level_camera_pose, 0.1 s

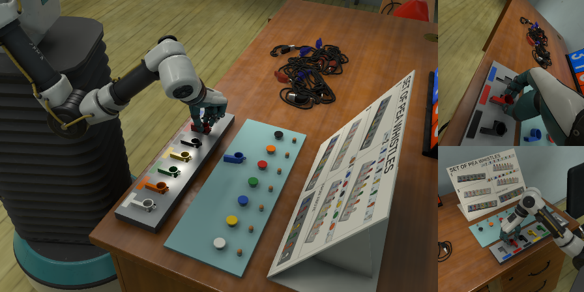R -35 652 824, 0 100 0, 57 0 82, 17, tips 15 30 125, 24 62 126, 6 62 125, -10 42 57, -22 41 52. Camera 701, 0 66 75, 100 0 0
R491663456500600500557500582017t500500500i500500500m500500500r500500500l500500500

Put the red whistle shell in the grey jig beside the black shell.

R491663456499600500556500583002t501509498i499495499m500496499l501500500
